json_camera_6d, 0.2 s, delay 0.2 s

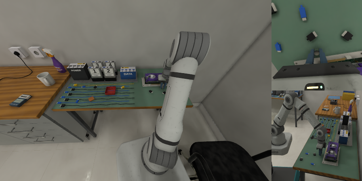R 241 -31 813, 0 69 73, -100 -5 5, 17. Camera 590, 0 -69 -72
{"arm": {"position": [0.241, -0.031, 0.813], "rotation": [-0.066, 0.724, -0.687, -0.998, -0.047, 0.047], "gripper": 0.017}}

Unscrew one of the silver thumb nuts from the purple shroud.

{"arm": {"position": [0.241, -0.029, 0.815], "rotation": [-0.067, 0.722, -0.688, -0.998, -0.047, 0.047], "gripper": 0.031}}
